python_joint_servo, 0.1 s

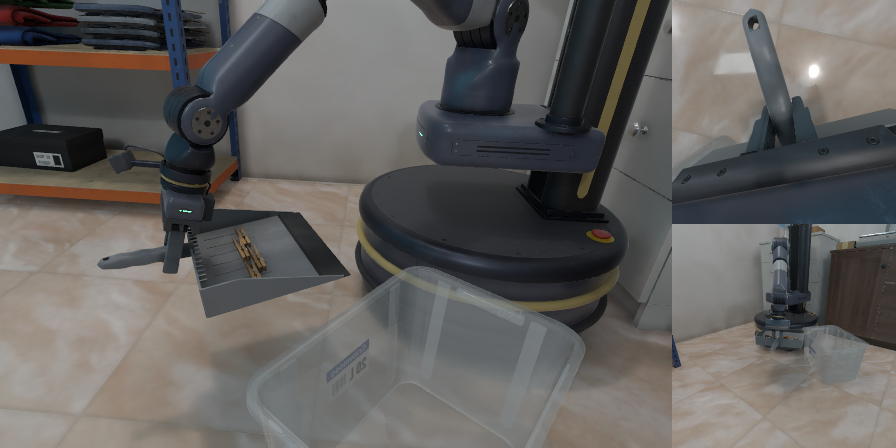R joints -39 78 53 -6 33 15, 571 396 281, 25 13 -96, 48 -88 1, 22. Torso joints 79. Camera 284 902 608, 6 -90 -44, -100 -9 3
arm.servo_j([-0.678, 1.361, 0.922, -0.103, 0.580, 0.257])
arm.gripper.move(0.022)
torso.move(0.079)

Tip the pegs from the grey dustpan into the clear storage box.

arm.servo_j([-0.738, 1.335, 0.909, -0.181, 0.656, 0.535])
arm.gripper.move(0.000)
